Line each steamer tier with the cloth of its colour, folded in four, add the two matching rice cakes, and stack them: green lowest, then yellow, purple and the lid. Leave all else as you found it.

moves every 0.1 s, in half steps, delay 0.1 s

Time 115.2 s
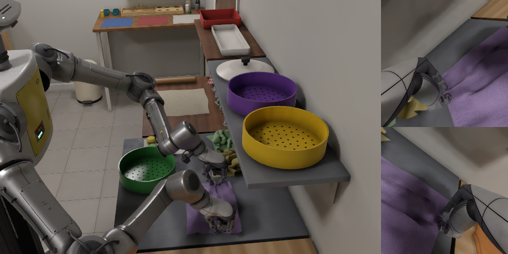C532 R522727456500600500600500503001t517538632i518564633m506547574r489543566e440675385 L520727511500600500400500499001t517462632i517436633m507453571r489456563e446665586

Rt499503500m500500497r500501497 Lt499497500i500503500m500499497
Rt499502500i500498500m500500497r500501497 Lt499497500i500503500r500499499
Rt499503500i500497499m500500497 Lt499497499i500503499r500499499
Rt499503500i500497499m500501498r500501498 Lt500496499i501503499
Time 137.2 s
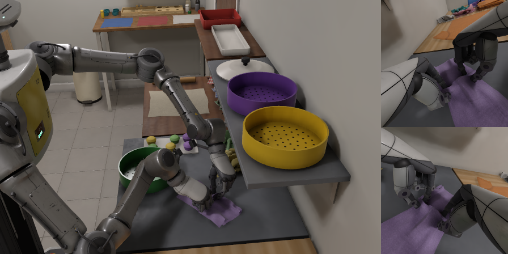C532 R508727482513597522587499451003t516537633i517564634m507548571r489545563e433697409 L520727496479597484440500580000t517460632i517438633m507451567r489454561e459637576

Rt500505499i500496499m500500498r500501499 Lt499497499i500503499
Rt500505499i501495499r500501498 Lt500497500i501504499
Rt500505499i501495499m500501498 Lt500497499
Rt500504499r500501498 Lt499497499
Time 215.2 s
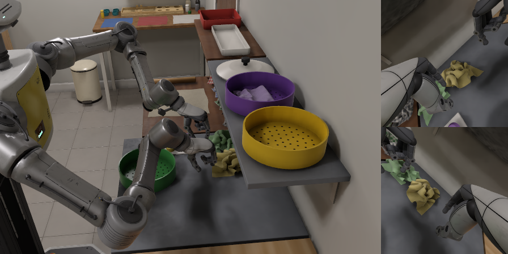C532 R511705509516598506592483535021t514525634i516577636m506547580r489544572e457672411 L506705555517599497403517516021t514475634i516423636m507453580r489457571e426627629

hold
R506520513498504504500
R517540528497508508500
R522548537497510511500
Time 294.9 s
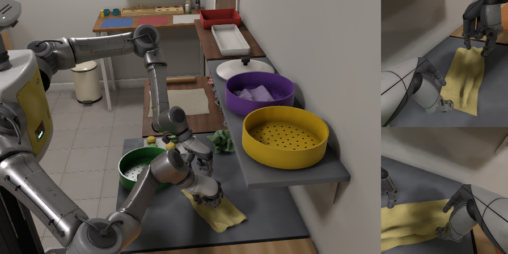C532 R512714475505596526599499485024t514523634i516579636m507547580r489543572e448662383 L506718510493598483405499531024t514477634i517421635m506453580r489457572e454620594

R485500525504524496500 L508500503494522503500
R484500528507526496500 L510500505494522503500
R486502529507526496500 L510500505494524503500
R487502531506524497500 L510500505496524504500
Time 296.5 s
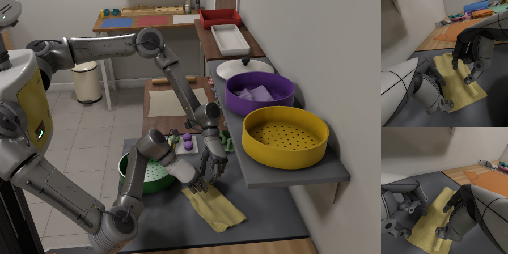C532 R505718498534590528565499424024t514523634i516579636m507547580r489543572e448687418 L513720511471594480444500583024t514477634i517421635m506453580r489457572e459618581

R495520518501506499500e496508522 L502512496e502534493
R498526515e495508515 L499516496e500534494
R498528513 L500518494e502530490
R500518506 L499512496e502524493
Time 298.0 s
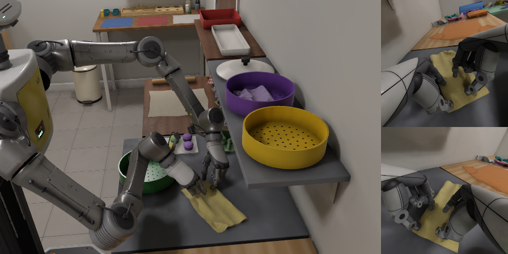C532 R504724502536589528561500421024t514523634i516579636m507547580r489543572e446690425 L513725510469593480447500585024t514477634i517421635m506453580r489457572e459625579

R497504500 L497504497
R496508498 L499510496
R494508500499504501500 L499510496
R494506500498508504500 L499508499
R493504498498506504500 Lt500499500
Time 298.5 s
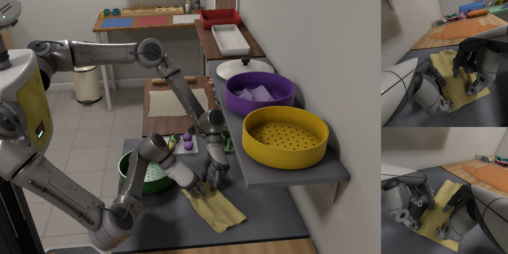C532 R504726502536589527560499420024t514523634i516579636m507547580r489543572e445690425 L514726510469593481447500585024t514478634i517421635m506453580r489457572e460627578

R492502494497502503500
R489500491497502503500
R489500491497502506500
R489500494
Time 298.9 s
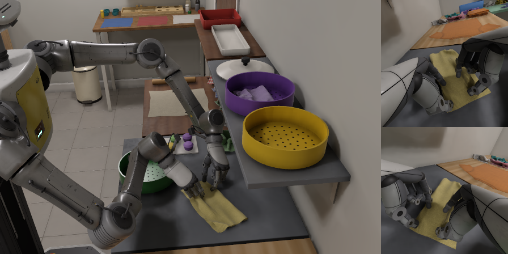C532 R502726501535591524558500418024t514523634i516579636m507547580r489543572e445691427 L514726510469593481447500585024t514478634i517421635m506453580r489457572e460627578

R489500494497500503500
R488500492496502504500
R488500492
R492502494498500504500
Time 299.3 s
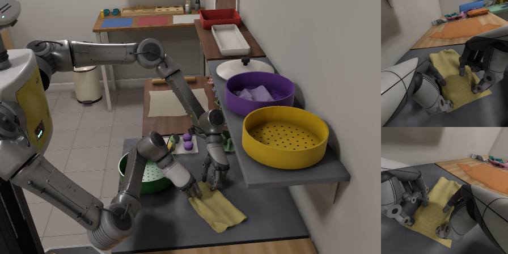C532 R500726499532592522557500418023t514524634i516579636m507547580r489543572e444692426 L514726510469593481447500585024t514478634i517421635m506453580r489457572e460627578

R497504497t500498501 Lt500499501
Rt500497501
hold
R499504499499500499500t499496501
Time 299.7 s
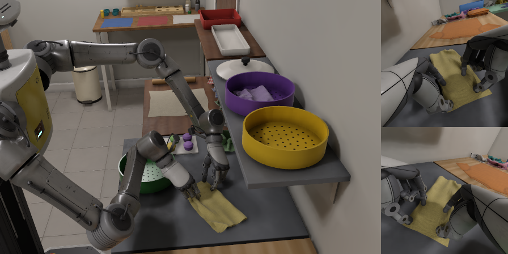C532 R499726499531593522557501418022t514525634i516579636m507547580r489543572e444692426 L514726510469593481447500585024t514477635i517422635m506453580r489457572e460627577

Rt499496500 L497506500499502499500
Rt499495500 Lt500499500
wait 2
Rt500499501i500498500 Lt500498500i499501500
Rt500502500i500495499r500500499 Lt501495499i500502500r500500499
Rt500507499i501490498m500500497r500500497 Lt501491498i501507499m501500498r500500497
Rt501509498i501489498 L497506500t501488498i501510498m501500496
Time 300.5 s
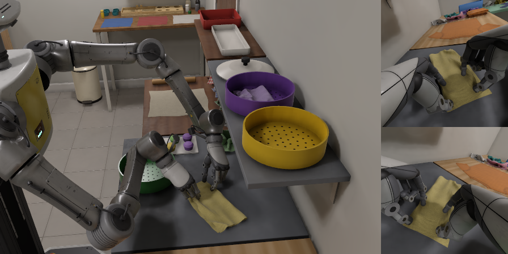C532 R499726499531593522557500418021t514525634i516578636m507547580r489543572e444692426 L513726510469593481447500585022t514476634i516422635m506453580r489457572e460627577

Rt500507499i500494499m500500496r500500497 Lt500492499r500500497
Rt500503500m500500497r500500497 Lt500497500i500503500m500500497r500500497
Rt499499501i499501501m500500497r500500497 Lt499501501i499499501m500500497r500500497
Lt499502501
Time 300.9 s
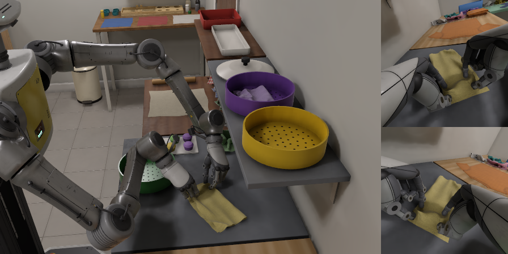C532 R499727499531593521557500418009t516532633i517568634m507547576r489543568e444692426 L514727510469593481447500585007t516466633i517431634m507453576r489457568e460627578

Rt499497501i500502501m500499500r500501500 Lt499503501i499498501m500500499r499500500
Rt499496501i500504501m500500502r500500503 Lt499506501i500497500m500500502r500500503
Rt499495501i500505500r500500505 Lt499507501i500496500r500500505
Rt499494501m500500502 Lt499508501m500500502
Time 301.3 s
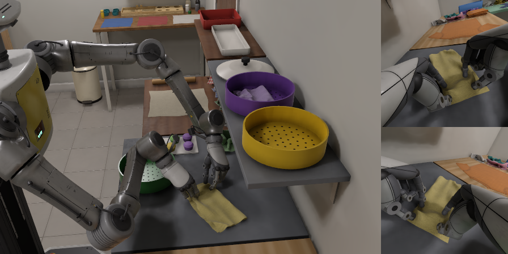C532 R499727499531593521557500418011t515531633i517571635m507547575r489544568e444692426 L514727509469593481447500585010t516467633i517428635m507453575r489457568e460627578

Rt499494501i499503500m500500502 Lt498509501m500500502
Rt499496501i499500500m500500504r500500501 Lt499505501m499500504
Rt500502500i500497500m500500503 Lt500501501
Rt500507499i501492499m500500499r500500497 Lt500496500i500505500m500500501r500500499
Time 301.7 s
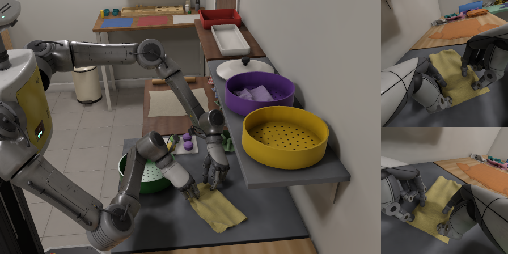C532 R499727498531593521557500418014t515530634i516574635m507547579r489544571e444692426 L514727509469593481447500585015t515470633i517425635m507453579r489457571e460627578

Rt500509498i501491498m500500496 Lt501492499i501509499m500500496r500500497
Rt500508498i501492498r500500497 Lt500492498i501509498m500500496
Rt500506499m500500497r500500497 Lt500493498i500507498m500500497r500500497
Rt499503500m500500497r500500497 Lt500496499i500504499m500500497r500500497
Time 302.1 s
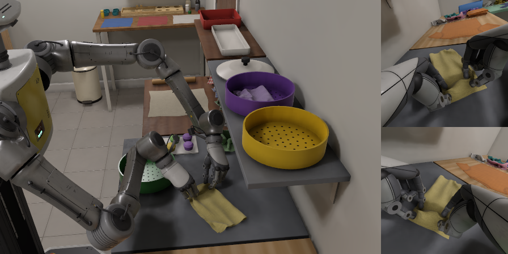C532 R499727499531593521557500418001t517538632i517565633m507547576r489544568e444692426 L513727510469593481447500585003t517462632i518433634m507453576r489457568e460627578

Rt499502500i500498500m500500497r500500497 Lt499498500m500500497r500500497
Rt499502500i500498500m500500497r500501497 Lt499498500m500500497r500500497
Rt499502500i500497500m500500497r500501497 Lt499498500i500502500m500500497r500499497
Rt499503500m500500497r500501497 Lt499498500i500502500m500500497r500499497
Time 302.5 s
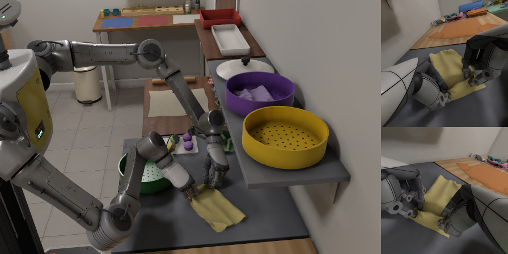C532 R499727499531593521557500418000t517540632i518563633m507547572r489544564e444692426 L513727510469593481448500585000t517459632i518436633m507453572r489456565e460627578

Rt499503499i500497499m500500497 Lt499498500i500502500m500500497r500499497
Rt499504499i500496499m500501498r500501498 Lt499498500i500503499m500499498r500499498
Rt499503499m500501498 Lt499497500m500499498
Rt499503500m500501499r500502499 Lt499497500i500503499r500498499
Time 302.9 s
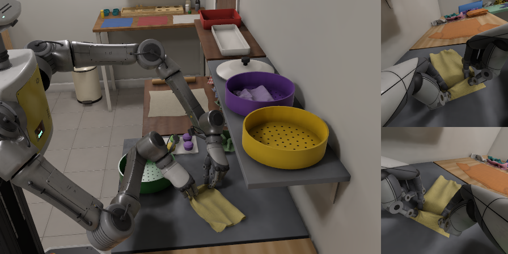C532 R499727499531593521557500418000t517543632i518561633m507548569r489545561e444692426 L513727510469593481448500585000t517458632i517437633m507452569r489455561e460627578

Rt499502500 Lt499498500m500499499
Rt499503499 Lt499498500i500503500
Rt500503499i501497499 Lt499498500
Rt500503499 Lt499497499i500503499
Rt499503499 Lt500497499i501504499
Rt499503499 L497502500t500496499
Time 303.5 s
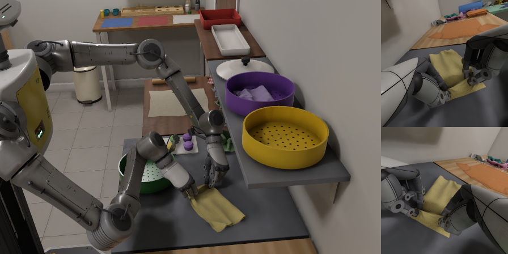C532 R499727499531593521557500418000t518544632i518561633m507548568r489547560e444692426 L513727509469593481448500585000t518456632i518438634m507451568r489453560e460627578

Rt500503499 Lt500497499
Rt499504499i500495499 L497500500t500496499i501506499
R499496499t500506498i501493498 L497496500t500494498i501508498
R499490499t500507498 L497492500t500493498i501508497
R500484500t500507498i501493498e510492499 L499488501t500492498i501509497
R499480501t500507498e511490501 L497482500t500492498
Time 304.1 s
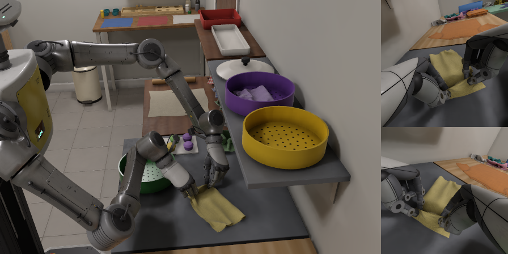C532 R499726498531593521557500418000t518544632i518560633m507548568r489547560e444692426 L513726509469593481448500585000t518456632i518439634m507451568r489453560e460627578

R497478500t500507497i501492497e508492500 L497476500t500492497
R497474497t500508497e508492500 L497472497t500491497i501510497
R499470496t500508497i501492497e511488498 L499470493t500491497
R500468494t500508497e522478494 L499468493t500491497
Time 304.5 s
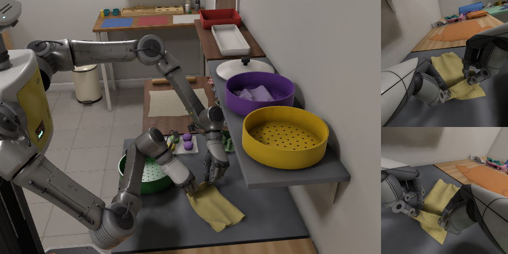C532 R499722498531593521557500418000t518544632i518560634m507548568r489547560e446690426 L513722509470593481447500585000t518455633i518439634m507451568r489453560e460623579

R500478497t500508497e519480494 L500478497t501490497i502510496
R499492499t500508497 L499490499t501490497i502511496
Rt500508497 Lt501490496
Rt500508497 Lt501490496
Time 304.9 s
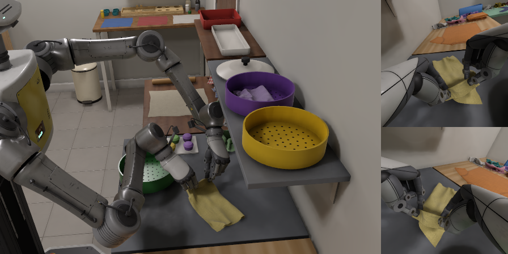C532 R500718498531593521557500418000t518544632i518560634m507548568r489547560e448687425 L514718508470593481447500585000t518455633i518439635m507451568r489453560e460620579

Rt500508497 Lt501490496
Rt500508497 Lt501490497
Rt500508497 L497500500t501490497
R500506503t500508497 L500508503t501490497
R503514506t500508497 L501516507t501490496
R504518504t500508497 L502520509t501490496
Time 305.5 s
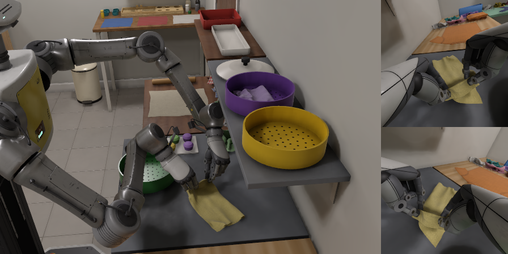C532 R500719498531593521557500418000t518544632i518560634m507548568r489547560e448688425 L514719509469593481448500585000t518455633i518439635m507451568r489453560e460620579

R503516503t500508497 L503518506t501490496i502512496
R503514503t500508497 L501518504t501490496
R503514503t500508497 L503516503t501490496
R503510503t500508497 L503512503t501489496
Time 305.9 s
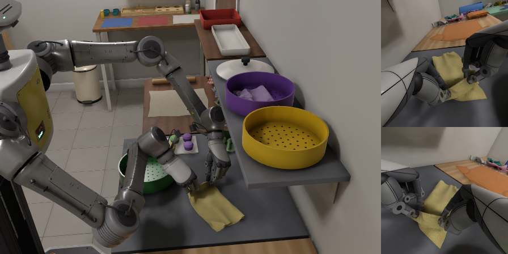C532 R501723499531593521557500418000t518544632i518560634m507548568r489547560e448689426 L515724510469593481448500585000t518455633i518439635m507451568r489453560e460625578

R500508503t500508497 L503510503t501489496
Rt500504499i501495499m500500502r500499502 Lt501489496
R497500503t499497501i500502501m499499508r500497507 Lt501489496
R496498504t498488502i499510502m499499507r500498508 Lt501489496
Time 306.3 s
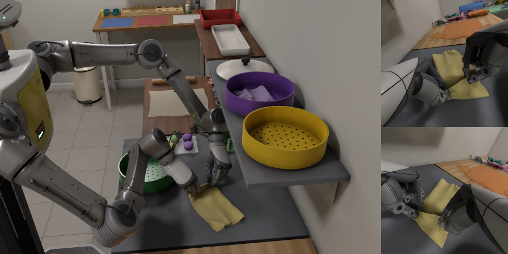C532 R501724500531593521557500418000t518544632i518559634m507548569r489546561e447689427 L516726511469593481448500585000t518455633i518439635m507451568r489453560e460627577

R494498505t498491502i498507502m499499509 Lt501489496
R493496504t498491501i498508501r500499505 Lt501489496
R493496504t499493500i499507500 Lt501489496
R494496503t499491500i500509500m500500502 L497498500t501489496
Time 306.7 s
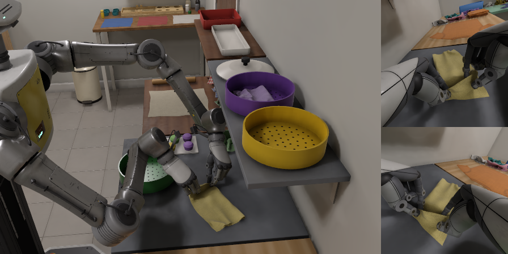C532 R501724501531593521557500418008t516533634i516568636m506547579r489544570e447689428 L516726511469593481447500585000t518455633i518439635m507451568r489453560e460627578

Rt498490500i500511500m500500501 Lt501489496
Lt501489496
Lt501489496
Ri500501500 Lt501489496
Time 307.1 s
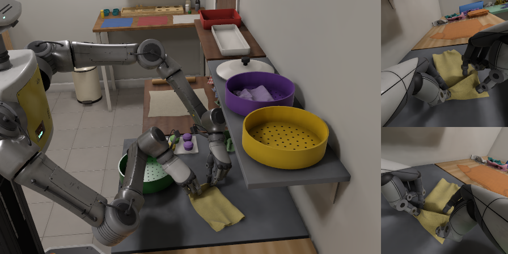C532 R500724501531593521557500418024t514523634i516579636m507547580r489543571e447689428 L516726511469593481447500585000t518455633i518439635m507451568r489453560e460627578

Lt500490497
R497506497 L497500500t500491497i501510496
R497512494e500498494 L497504500t500491497
R497512494e500498494 Lt500492497
R499508499e501498499 Lt500492497i501509497
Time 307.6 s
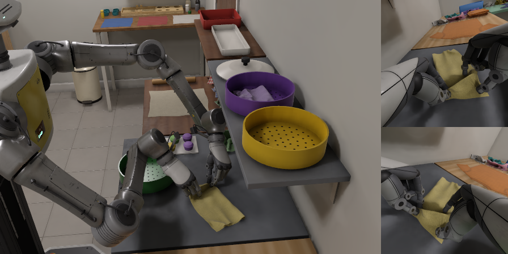C532 R500726500531593521557500418025t514522634i517580636m507547580r489543571e447690428 L516726511469593481447500585000t518455633i517439635m507451568r489453560e460628577

R499506499 Lt500492497
R499504499 Lt500493497
Lt500493497
Rt500499500 Lt500493497
Lt500492498
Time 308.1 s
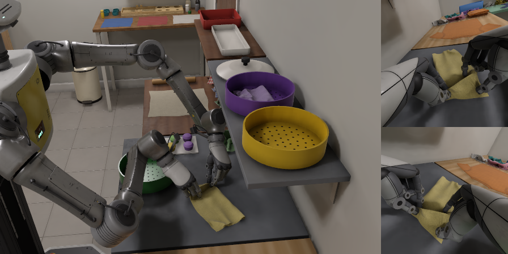C532 R500727500531593522557500418025t514522634i517580636m507547580r489543571e447689427 L516726511469593481447500585000t518456633i517440635m507451568r489453560e460628577

Lt500492498
Lt500492498i501508498
Lt500493497
Lt500493497
Rt500501500i500498500 Lt501492497
Rt500503500i500496500 Lt501491498
R500504497t500507499i500492499m500500498r500500498 Lt501491498
Rt501511498i501489498m500500496r500500497 Lt501491497
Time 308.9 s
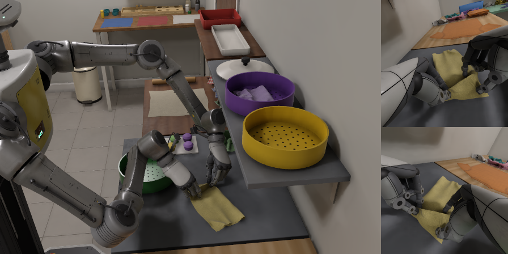C532 R500727500531593522557500418024t514522634i517578636m507547580r489543571e447689427 L516726511469593481447500585000t518456634i517440635m507451568r489453560e460628577

R502504496t501512498r500500497 Lt501491497i502509497
R502502496t500509499i500493499m500500497r500500497 Lt501491497
R500500494t500506499i500496499m500500497r500500497 Lt501491497
R500500494t500504499i500496499m500500497r500500497 Lt501491497
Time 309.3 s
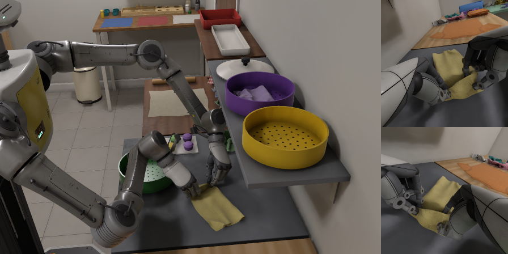C532 R500727500531593522557500418008t516533632i518568634m507547576r489543568e447689427 L516726511469593481447500585000t518455634i518439636m507451568r489453560e460628577

Rt499504499i500496499m500500497r500500497 Lt501491497
R500498497t499503500m500500497r500501497 Lt501491497
R500498497t499501501i500499501m500500497r500501497 Lt501491497
R500498497t499498501i500502501m500501497 Lt501491497
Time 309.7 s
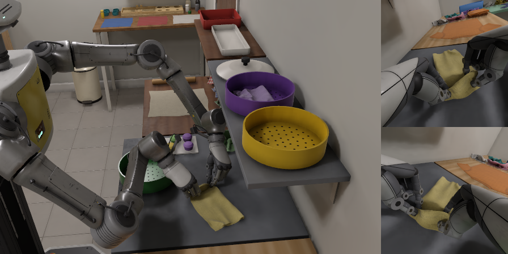C532 R501727499531593521557500418002t517537632i517564633m507547572r489544564e447689426 L516726511469593481447500585000t518455634i518439636m507451568r489453560e460628577

R500498497m500501499r500501499 Lt501491497
R500500497t499499501i499501501m500501501r500501501 Lt501491497
R500500497m500500503r500501502 Lt501491497
Rt500501500i500499500r500500502 Lt501491497
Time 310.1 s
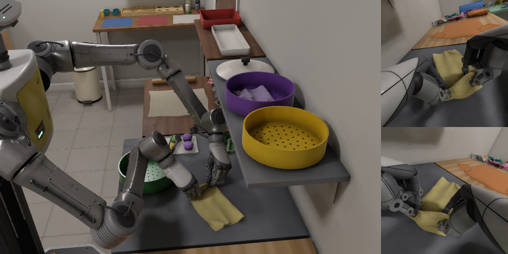C532 R501727499531593521557500418004t516536633i517566634m507548570r489545562e447689426 L516726511469593481447500585000t518455634i518439636m507451568r489453560e460628577

Rt500503499i501496499m500500501 Lt501491497
Rt500505499i501495499r500500499 Lt501491497
Rt500505499i500495499m500501498 Lt501491497
Rt500505499i500496499r500501498 Lt501491497
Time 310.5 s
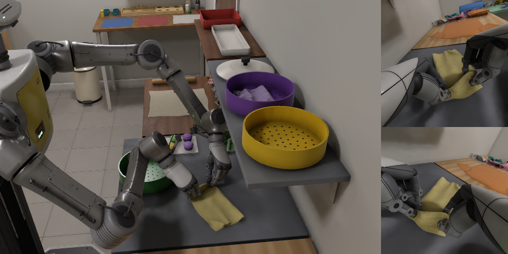C532 R501727499531593521557500418001t517538633i518563634m507547572r489545564e447689426 L516726511469593481447500585000t518455634i518439636m507451568r489453560e460628577

Rt500505499i500495499m500501497r500501498 Lt501491497
Rt500504499 Lt501491497
Rt500504499r500501498 Lt501491497
Rt500505499i501495498m500500499 Lt501491497
Rt499502500i500499499 Lt501490497i501511496
R499496499t499501500i500499500m500500501r500499501 L499496499t501487496i502514495
R499490499t499502500i500498500r500499502 L499492499t501487495
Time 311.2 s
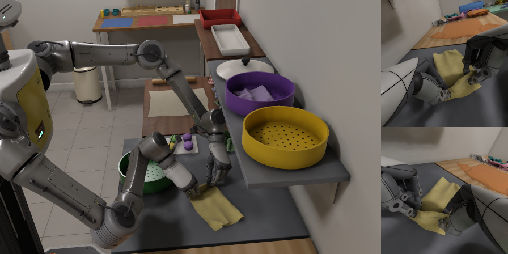C532 R501727499531593521557500418000t517541633i518560634m507549568r489547560e447689426 L516726511469593481447500585000t518455634i518439636m507451568r489453560e460628577

R499484499t499501500i500498500 L497488497t501487495
R497480500t500502500m500500501 L496484498t501487495i502515494
R497478500t500503499i501497499 L496480498t501487495
R496476498t500503499 L496476496t501487495
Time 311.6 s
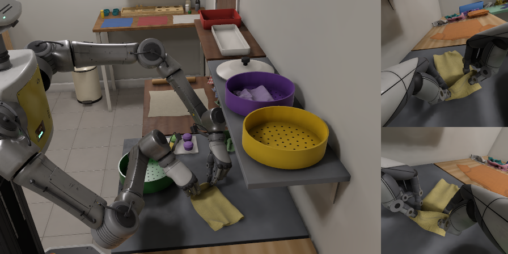C532 R501725498531593521557500418000t517541633i518560634m507548569r489546562e447689426 L516724510470593481448500585000t518455634i518439636m507451568r489453560e460626578

R496470498t500503499m500500501 L497472494t501487495
R494466497i500497499e513486499 L495470494t501486495
R496476498e510488499 L494478497t501486495
Lt501486495
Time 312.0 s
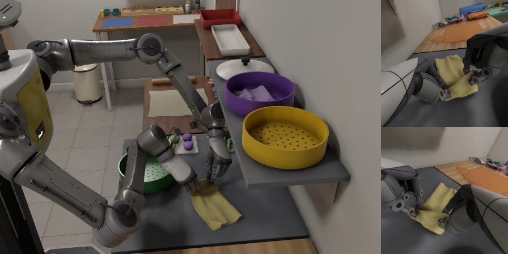C532 R501719498531593521557500418000t517542633i518560634m507548570r489546562e448687425 L515719510470593481447500585000t518455634i518439636m507451568r489453560e460621578

Lt501487495
Lt501487495
R499496499 L497496497500498500500t501487495
R495484491497492497500 L492486491497492494500t501486495
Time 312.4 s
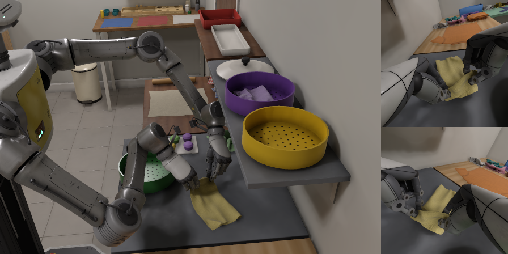C532 R501718498531593521557500418000t517542633i518560634m507548570r489546562e449687425 L515718510469593481447500585000t518455634i518439636m507451568r489453560e460620578

R491470481492484494500 L488470484493486490500t501486495
R489462475489480491500 L484462482492482488500t501486495
R490460474488478489500t500503499 L484458479492480488500t501487495
R494458473489480491500t500503499 L486458478492482488500t501487495
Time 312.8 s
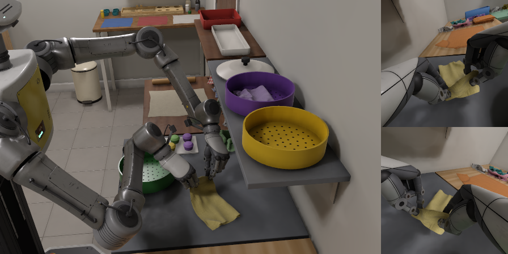C532 R500713495533592520564494424000t517542633i518560634m507548570r489546562e450684420 L514713507477594475440506580000t518455634i518439636m507451568r489453560e458618586

R496456471492482494500t500504499i501495499m500500499e515466457 L487456477492484491500t501486495
R496456469493484495500t500503499i501496499r500500499e514464455 L486454475493484493500t501486495
R495454467493484493500t499502500i500497499e511466455 L486452475493484493500t501486495
R495448467493484493500t500502500r499500500e508466455 L486450475493484493500t501487495
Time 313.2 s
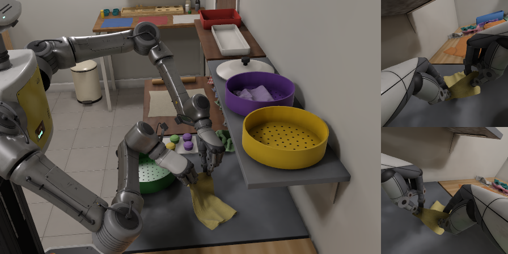C532 R499704489535592518573485434000t517542633i518559634m507548570r489546562e453678411 L512705502487594468431514571000t518455634i518439636m507451568r489453560e454617594

R495446467493484493500m500500501r500500501e507462454 L486448475492484494500t501487495
R496442466493482493500t500503499e505456449 L486442475493482493500t501486495
R496438466495480491500t500503499e503452444 L483438475493480493500t501486495
R498430464496478493500t500503499e499448442 L482430474495478491500t501486495
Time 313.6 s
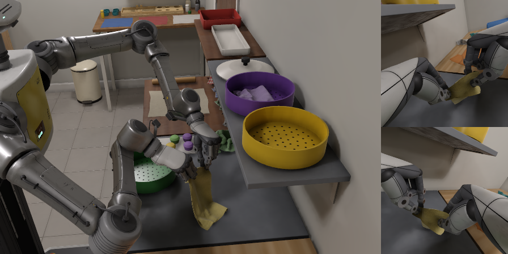C532 R498693482538591518580478444000t517542633i518559634m507548570r489546562e454670401 L510694496496593463424521562000t518455634i518440635m507451568r489453560e451617600

R496428466496478493500t500503499e496446439 L482428474495478491500t501487495
R497426467495478491500t500503499e495442440 L482424474495478491500t501487495e501478499
R497422470495478491500t500502499e492440443 L484424477495478491500t501486495e502470493
R498422474496480493500t500502499e490440447 L487422480496480493500t501486495
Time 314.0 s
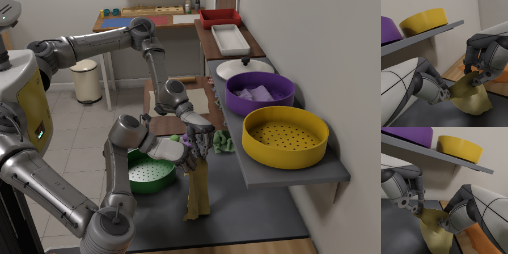C532 R498679475540589522586471458000t517542633i518560634m507548570r489546562e453659388 L507679491508591459417528548000t518455634i518440635m507451568r489453560e450615602

R500422476497484494500t500502499e490440453 L490424482497484494500t501486495
R501422480497484494500e488442457 L491422484497484494500t501487495
R501420483497484494500e484484474 L489420485497484494500t501487495
R502418487499484493500e481560503 L491420487497484494500t501487495
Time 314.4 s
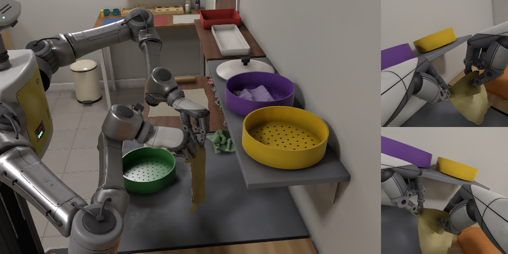C532 R498663470541588525590466471000t517542633i518559634m507548570r489546562e451646378 L505663487518589459413534535000t518455634i518440635m507451568r489453560e450605600

R502422487499486493500t500503499i501496499e486600532 L492422488499486493500t501486495
R503450489499492496500t500505499i501495499m500500499e493578534 L496448493t501486495
R500480494t500506498i501493498r500500499 L496478498499496499500t501486495
Rt500505499i501495498m500500498 L499496501500498500500t501486495
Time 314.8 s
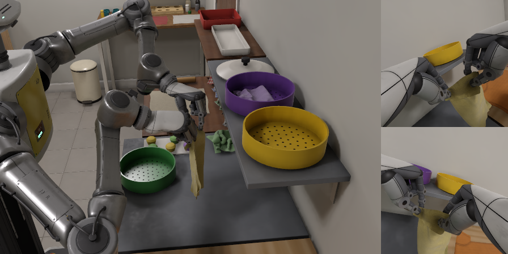C532 R499648467541587528591463480000t517542633i518559634m507548570r489546562e448658382 L504648484525588460411537527000t518455634i518440635m507451568r489453560e449595597

Rt500503499i500497499m500500499 Lt501487495
Rt500503499m500500501 Lt501487495
Rt500503499r500500501 Lt501486495
Rt500503499 Lt501486495
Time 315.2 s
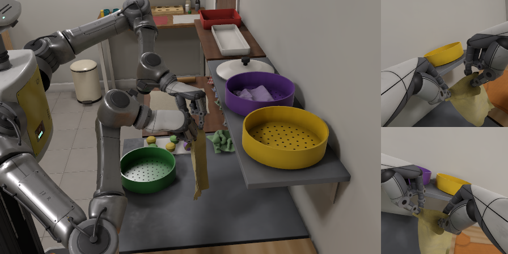C532 R499647467542586528591463480000t517542633i518559635m507548569r489546561e448659382 L504648484525588460411537526000t518455634i518440635m507451568r489453560e449594596

R497498503t500503499 Lt501486495
Rt500503499 Lt501487495
R497498503t500503499 Lt501487495
Rt500503499 Lt501487495
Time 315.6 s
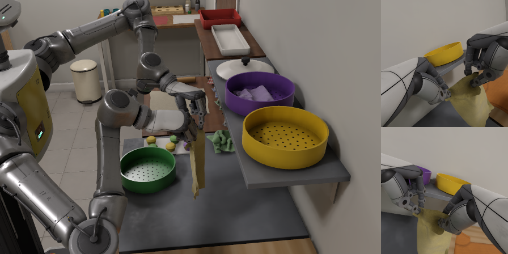C532 R499647467542586528591463480000t517542633i518559635m507548570r489546562e449659382 L504648484525588460411537526000t518455634i518440635m507451568r489453560e449594596

Rt500503499 Lt501486495
Rt500503499 Lt501486495
Rt500503499 Lt501486495
Rt500503499 Lt501487495
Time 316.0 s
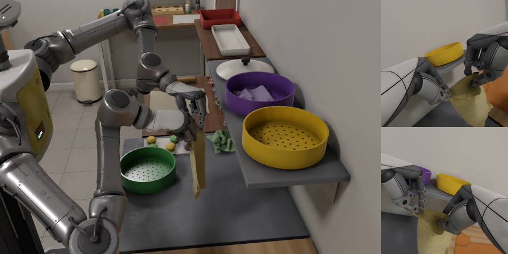C532 R499648467542586528591463480000t517542633i518559635m507548570r489546562e449659382 L504648484525588460411537526000t518455634i518440635m507451568r489453560e449594596

Rt500503499 Lt501487495
Rt500503499 Lt501486495
Rt500503499 Lt501486495
Rt500503499 Lt501486495
